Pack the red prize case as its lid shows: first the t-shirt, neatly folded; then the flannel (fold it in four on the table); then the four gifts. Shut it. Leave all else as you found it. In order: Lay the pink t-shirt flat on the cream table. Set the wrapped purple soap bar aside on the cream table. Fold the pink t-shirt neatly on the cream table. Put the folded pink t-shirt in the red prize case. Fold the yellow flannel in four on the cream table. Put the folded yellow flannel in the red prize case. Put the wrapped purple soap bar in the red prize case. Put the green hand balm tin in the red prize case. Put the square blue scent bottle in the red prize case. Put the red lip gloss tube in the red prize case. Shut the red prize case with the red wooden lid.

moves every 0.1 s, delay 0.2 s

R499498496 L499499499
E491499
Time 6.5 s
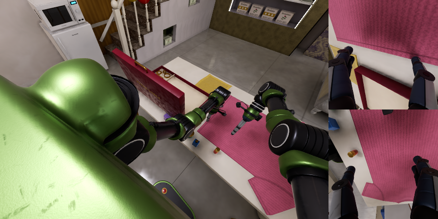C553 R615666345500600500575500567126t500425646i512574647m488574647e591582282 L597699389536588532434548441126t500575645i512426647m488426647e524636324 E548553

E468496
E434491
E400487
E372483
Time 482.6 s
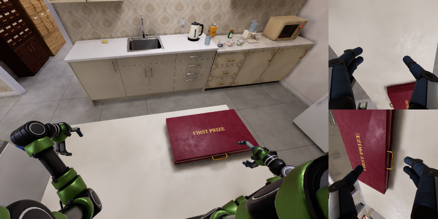C549 R617679325486586548525550417092t500445646i512554647m488554647e554662247 L385663331500600500520500598091t500555646i512447647m488446647e428657261 E494549

done
